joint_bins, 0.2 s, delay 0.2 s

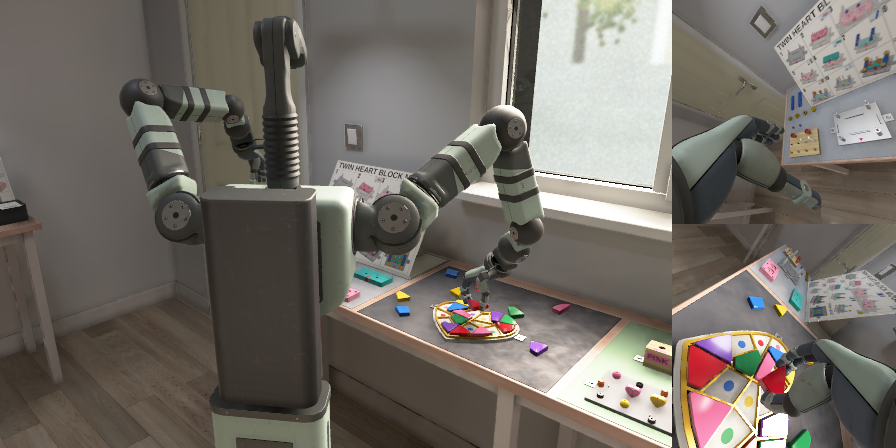R joints 147 40 -53 122 -44 -12 -92, 323 -402 61, 0 0 -100, 79 61 0, 35, tips 12 15 104, 20 63 106, 5 62 105, -8 35 48. L joints 155 31 39 108 50 -13 -20, 524 202 308, 0 0 -100, -100 0 0, 81, tips 13 10 103, 18 -89 104, 3 -89 105, -11 -90 102. Torso joints 690. Base. Camera -914 -262 661, 94 16 -31, 16 -99 -2

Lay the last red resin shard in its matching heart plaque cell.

118 127 151 138 137 158 141 63 128 128 128 128 128 128 128 128 128 128 128 128 128 128 128 128 128 128 128 255 128 128 128 128 128 128 128 128 128 128 128 128 128 128 128 128
